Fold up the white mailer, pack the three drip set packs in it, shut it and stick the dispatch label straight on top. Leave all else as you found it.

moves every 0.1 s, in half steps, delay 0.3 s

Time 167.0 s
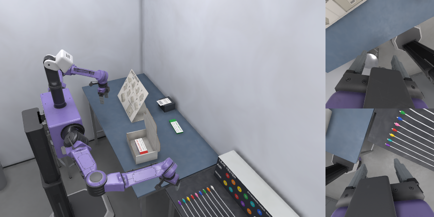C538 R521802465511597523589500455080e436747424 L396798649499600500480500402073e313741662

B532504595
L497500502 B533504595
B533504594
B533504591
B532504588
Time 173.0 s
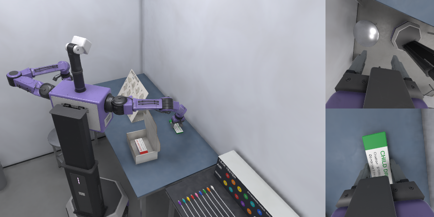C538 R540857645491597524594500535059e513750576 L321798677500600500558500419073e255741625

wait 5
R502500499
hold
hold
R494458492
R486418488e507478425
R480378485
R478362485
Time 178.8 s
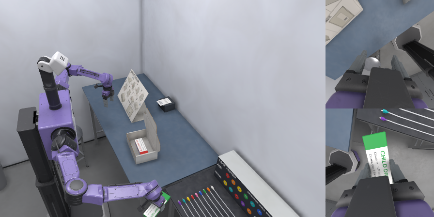C538 R502815438515597521581500442057e413746410 L408798638500600500464500407073e328741664

R489504544500488500500 B500500500
R478508591500474500500 L500500500
R469512635500462500500
R467514654500456500500
R464514660500454500500
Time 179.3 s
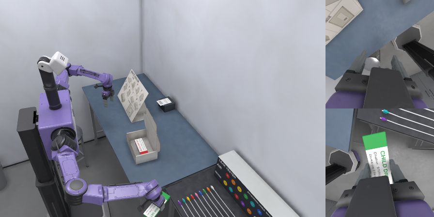C538 R502815439515597521582500443057e413746410 L408798638500600500464500407073e328741664

R464514660500454500500
R462516658500454500500
R462516658503454500500
R462516658503454500500e570474559
R464514660503454500500e572474568
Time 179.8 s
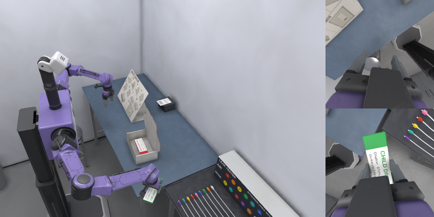C538 R496818467508597524595500468057e419743414 L408798638500600500464500407073e328741664

R462514661500454500500e575480578
R462514661500454500500
R464514660500456500500
R462516658502456499500
R464514660503454500500e566498611
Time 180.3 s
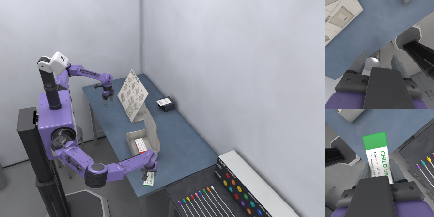C538 R489821497501597525600500497057e433737425 L408798638500600500464500407073e328742664

R462516658503456500500e561508618
R464514660503462500500e553512621
R464516657502470499500e545512628
R465516658e537514629
R465518658e528514634
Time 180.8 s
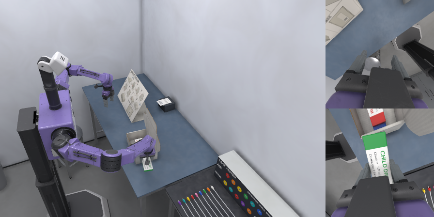C538 R483824526493597525597500526057e446735445 L408798638500600500464500407073e328742664

R465518658e519520636
R465518658e509522636
R465518658e499528636
R467516651
R476512614
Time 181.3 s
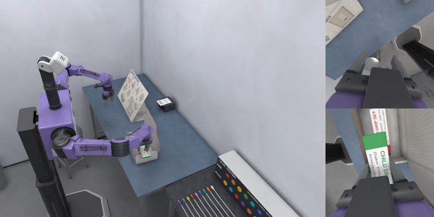C538 R476828555491597524593500536057e453738469 L408798638500600500464500407073e328741664

hold
hold
hold
hold
hold
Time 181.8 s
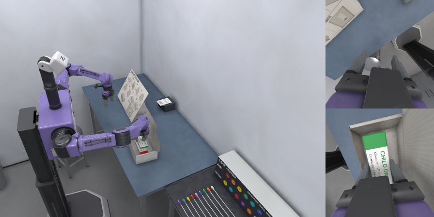C538 R471830578491597524593500536057e452742491 L408798638500600500464500407073e328741664

hold
hold
hold
R503500500
hold
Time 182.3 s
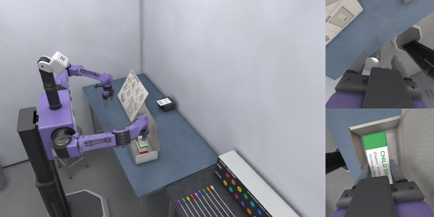C538 R471830578491597524593500535057e452743492 L408798638500600500464500407073e328741664

R501500502
hold
hold
hold
hold
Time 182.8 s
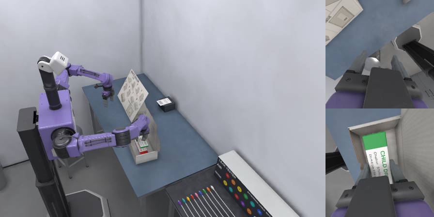C538 R471830578491597524593500535057e452743492 L408798638500600500464500407073e328741664

R502530499
R503562500
R506590501
R507596502
R506582501500500500500
R503562500
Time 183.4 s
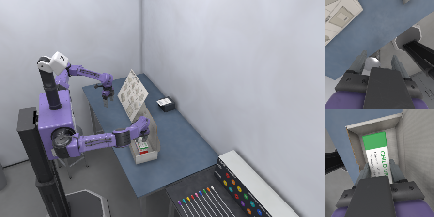C538 R472835578491597524593500535057e452744493 L408798638500600500464500407073e328741664

R500536500
hold
hold
hold
hold
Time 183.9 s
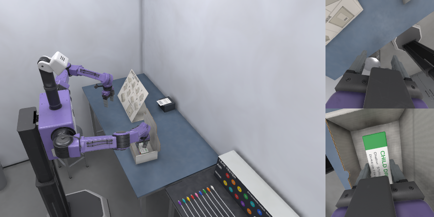C538 R472848579491597524593500536057e450754497 L408798638500600500464500407073e328741664

R500500500500500500516 L519496492490480510497
R499496498500500500518 L542492485479460522500
R496476498e505490491 L561488477468444531497
R496448495 L573486473463436534500
R497414490 L579484470463432534497
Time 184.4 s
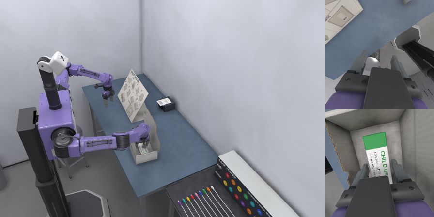C538 R472848579491597524593500536075e450754497 L409798638498600498468497405070e329741664

R500392477 L578482469463432534500
R508400443503500500500 L578482469463430534497
R520422407506500501500e515446391 L580480469462430536500e594484476
R531444375508500504500e511464363 L583482470462430536497e588494476
R537456360509498505500e502478352 L585480468462432536500e584506477
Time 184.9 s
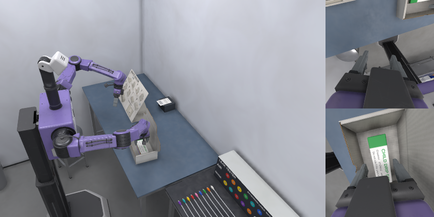C538 R472836577491597524594499535075e452747493 L422796633482594472511473404061e349728662

R539460354511498504500e493484350 L586480470462432536497e574512477
R538460352510498503500e481490354 L584480471462432536500e568518479
R539458354510500503500e472494359 L584480474462432536497e561524480
R543456358511500504497e464498368 L587480474463432534500e552526482
R557446373514500504500e463502389 L587480474463432534497
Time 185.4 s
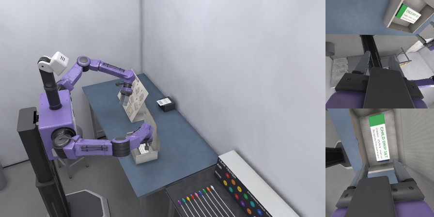C538 R478826555490595530593499536075e453739470 L437792627480579442557461428055e365726658

R572436394518498503497 L590480475462432536500
R587426449522498505500 L591480476462430536497
R597420502525498506497 L591480479462430536500
R599418554526500507500 L592480483462430536497
R594424579525500506497 L591482486462430536500
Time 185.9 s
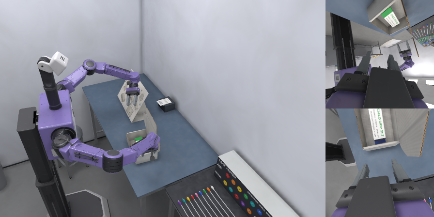C538 R487816531488592538593497536068e448739447 L453789622495559419589466470046e376730654

R570442569520500502500 L593482485460430537497
R541466544511500501497 L588484486463434534500
L565488489473450527497
R504494505503500500497
hold
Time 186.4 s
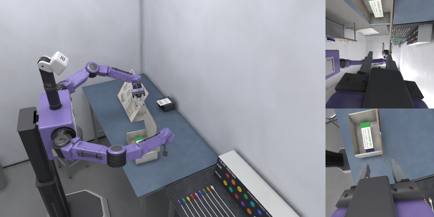C538 R504803539484585551593496536059e451740455 L470785619522540411597487518040e380734652

R500498500502500499497
L501498502
R500500500500500500497
hold
R500500500500500500497
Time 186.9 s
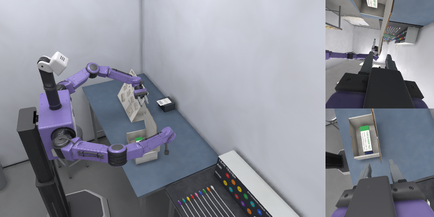C538 R505802541484584552593495536053e451740458 L477784617534534412593498535037e381735652

R500500500
R500500500500500500497 L503504490500500500497
R500500500 L513514464500500500497
L524524437
L530532419
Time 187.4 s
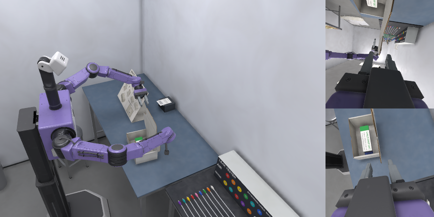C538 R505802541484584553593495536044e451740458 L477784617534534412593498536037e381735652

L532530421
L522522444
L511512468499500498496
hold
L500502497500500500496
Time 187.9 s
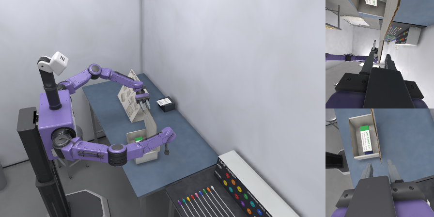C538 R505802541484584553593495536044e451740458 L481788606534534412594498535034e385736649

L500500500
L500500500500500500496
hold
L500500500500500500496
hold
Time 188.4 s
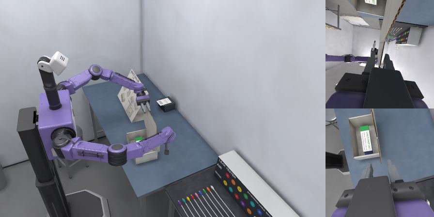C538 R505801541484584552593495536044e451740458 L482789604534534412594498535022e387737648

L500498500500500500496
hold
L500498500500500500496
hold
L498500501500500500497
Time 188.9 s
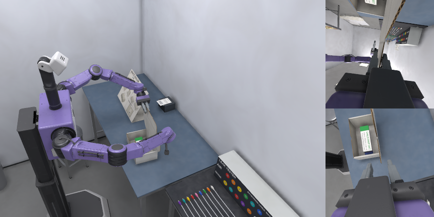C538 R505802541484584553593495536044e451740458 L482789604534534412594498535014e387737648

hold
L500500500500500500497
hold
L496502498504500492500
L481506492513500469500
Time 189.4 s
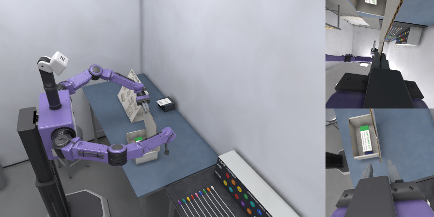C538 R505802541484584553593495536044e451740458 L482789604534534412594498535006e386737648

L464510487522500444500e437500545
L452516482530500422500
L447522481534500414500
L449528481536500410505
L453532483536500407500
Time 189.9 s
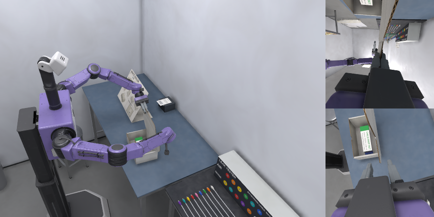C538 R505801541484584553593495536044e451740458 L480789602539533414592481535006e383736650

L460536486536500407500
L464538487537500409500
L471540490537500409500
L477540493537500409500
L483542495537500409500
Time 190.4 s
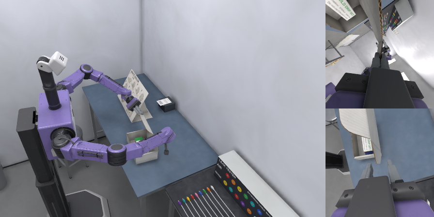C538 R505801541484584553593495536044e451740458 L470793599556523421564428525006e367743660

L490542497536498407500
L496542501536498407500
L501540502536498407500
L507540505536498407500
L512538506533498410500
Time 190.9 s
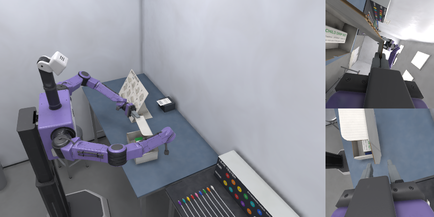C538 R505801541484584553593495536044e451740458 L466799597564505424513401505006e359758661

L515534506531498417500
L513526507523498439500
L508508504506498485500
L501490502488498530500
L494476499476500566500
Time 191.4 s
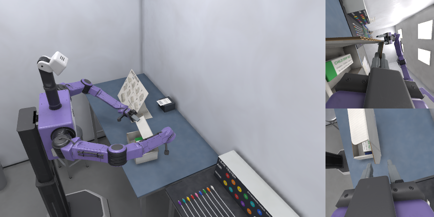C538 R505801541484584553593495536044e451740458 L468806598561484423457411484006e362772656

L493468498470500581500
L497466500467500587500e480434529
L502466503465500591500
L508464504465500591500
L509466505468500585500
